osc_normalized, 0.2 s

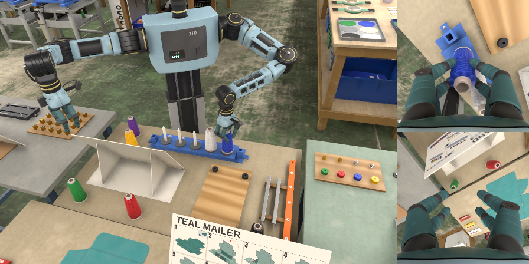R 435 -481 410, 0 0 -100, 86 51 0, 49, tips 19 -33 131, 19 33 131, -19 33 131, -19 -33 131. L 349 117 123, 1 2 -100, 46 -89 -1, 20, tips 19 18 129, 19 -18 130, -19 -19 130, -19 19 130. Base. Camera 1283 -170 968, -76 13 -64, 22 97 -7

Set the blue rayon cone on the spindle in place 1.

[0.000, 0.000, 0.000, 0.000, 0.000, 0.000, 0.11, 0.000, 0.000, 0.000, 0.000, 0.000, 0.000, 0.000, 0.000, 0.000, 0.000, 0.000, 0.000, 0.000, 0.000, -0.013, 0.000, 0.000, 0.000, 0.89, 0.002, 0.071, 0.035, 0.000, -0.124, 0.069, 0.000, -0.110, 0.061, 0.000, 0.117, 0.061, 0.000, 0.000, 0.000]
